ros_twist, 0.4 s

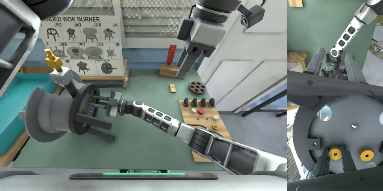R 365 233 136, 9 98 18, -95 14 -28, 24. L 350 -108 325, 3 13 -99, -98 22 0, 44. Base. Head 0 52. Camera 115 0 497, 62 0 -79, 0 -100 0

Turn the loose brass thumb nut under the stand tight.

right_twist: {linear: {x: 0.001, y: 0.000, z: 0.000}, angular: {x: 0.00, y: 0.06, z: 0.01}}
right_gripper: {position: 0.039}
left_twist: {linear: {x: 0.000, y: 0.000, z: 0.000}, angular: {x: 0.00, y: 0.00, z: 0.00}}
left_gripper: {position: 0.044}
cmd_vel: {linear: {x: 0.000, y: 0.000}, angular: {z: 0.000}}
head: {pan: 0.00, tilt: 0.00}
